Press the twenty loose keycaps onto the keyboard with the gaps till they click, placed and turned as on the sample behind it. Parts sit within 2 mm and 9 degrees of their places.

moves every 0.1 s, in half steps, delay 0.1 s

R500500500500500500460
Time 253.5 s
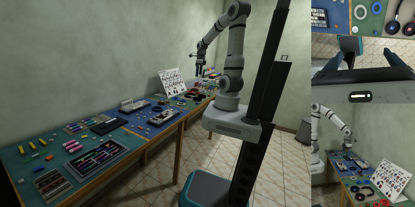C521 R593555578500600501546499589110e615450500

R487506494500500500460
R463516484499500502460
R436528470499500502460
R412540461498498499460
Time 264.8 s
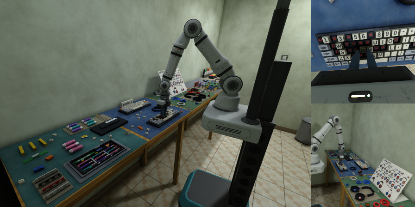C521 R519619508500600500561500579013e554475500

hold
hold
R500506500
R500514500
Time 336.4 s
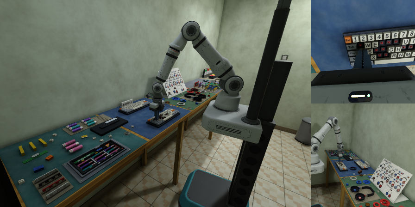C521 R506620494500600500561500579002e548479491

hold
R498502499500500500523
R493480496500502500500
R467456490500508500500
R439446479500516500500
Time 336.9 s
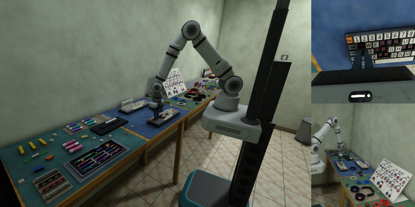C521 R505619493500600500561500579007e549478491

R410464469500520500500
R393488465500524500500
R385500464500524500500
R388502464500524500500
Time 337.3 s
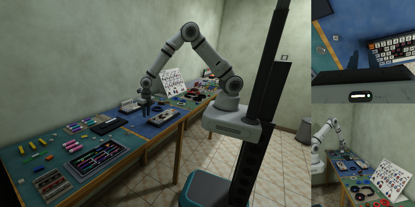C521 R485611487500600500573500568025e547480487

R401516467500524500500
R420530473499522502500
R452538485499514502500
R481534494499506502500
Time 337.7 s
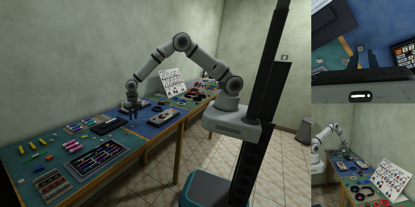C521 R466615481501600500584500555025e536493484

R498522499
hold
R502500501502500501500
hold
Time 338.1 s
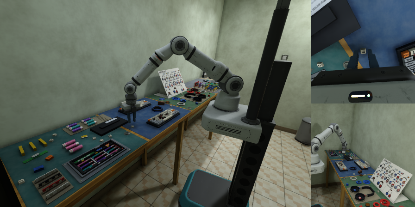C521 R465619481500600500584500554025e533498483

R500500500
R500504497
R505518491
R509532484500502500500
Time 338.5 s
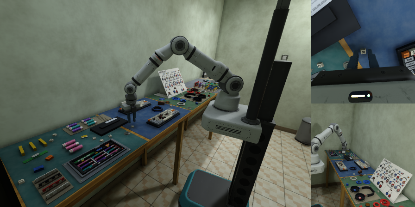C521 R465619481500600500584500554025e533498483

R507538485
R504532493
R501522498
R500510500
